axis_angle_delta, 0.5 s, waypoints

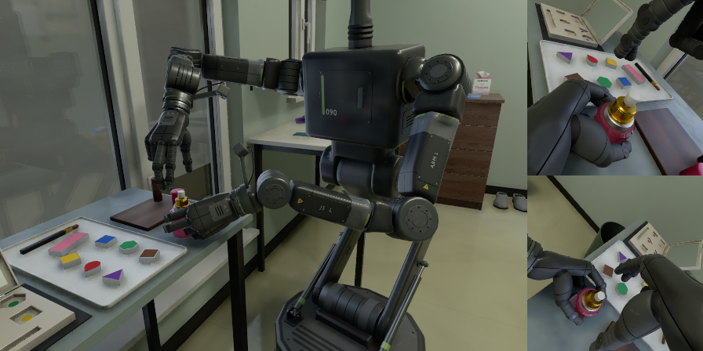R 540 -135 131, 0 1 -100, 85 52 0, 96, tips 15 -11 123, 23 105 124, 5 101 126, -9 40 66, -21 39 59. L 548 -132 34, 9 -89 -45, -99 -11 0, 39, tips 15 -20 124, 24 -72 125, 6 -76 125, -10 -43 56, -22 -42 51. Base. Camera 932 493 369, -69 -65 -32, -68 73 -2

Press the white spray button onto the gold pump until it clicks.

right position: -1.6 -2.7 0.7; rotation: -0.37 -0.63 0.68 8.1; gripper: 7.9; thumb: 0.0 1.3 0.2; index: 0.1 -1.5 0.1; middle: 0.1 -1.0 0.0; ring: 0.0 0.0 0.0; little: 0.0 0.0 0.0
left position: 0.0 0.0 0.0; rotation: -0.75 0.65 -0.14 0.1; gripper: 4.0; thumb: 0.0 0.1 0.0; index: 0.0 -0.1 0.0; middle: 0.0 -0.1 0.0; ring: 0.0 0.0 0.0; little: 0.1 0.0 0.0
base: 0.0 0.0 0.0
